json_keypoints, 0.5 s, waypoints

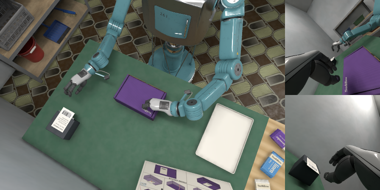R 699 -314 986, 74 -28 -61, 58 -19 79, 32, tips 16 23 124, 21 69 125, 4 71 125. L 613 81 1006, 12 -45 -88, -24 85 -47, 16, tips 15 -29 125, 21 -60 126, 4 -60 125. Base. Camera 790 201 1847, -25 -20 -95, -41 91 -8
{"right": {"points": [610.3, -280.5, 1059.4, 684.3, -308.9, 965.5, 714.7, -318.6, 1007.0], "thumb": [15.6, 22.6, 124.2], "index": [20.9, 68.5, 125.3], "middle": [4.2, 71.4, 125.3]}, "left": {"points": [598.3, 135.2, 1112.4, 609.0, 96.7, 997.8, 617.5, 65.9, 1014.6], "thumb": [15.3, -29.2, 124.8], "index": [20.9, -60.4, 125.6], "middle": [4.4, -60.4, 125.5]}, "base": [0.0, 0.0, 0.000]}

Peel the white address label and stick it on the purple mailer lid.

{"right": {"points": [638.0, -292.7, 1005.2, 729.0, -316.0, 926.2, 753.5, -318.0, 972.1], "thumb": [14.6, 23.4, 124.7], "index": [20.9, 70.6, 125.7], "middle": [4.2, 70.7, 125.1]}, "left": {"points": [598.3, 135.4, 1112.1, 610.9, 90.1, 1001.3, 615.6, 73.1, 1010.6], "thumb": [16.9, -47.9, 119.5], "index": [21.0, -49.3, 122.2], "middle": [4.4, -55.2, 123.5]}, "base": [0.2, -0.1, 0.000]}
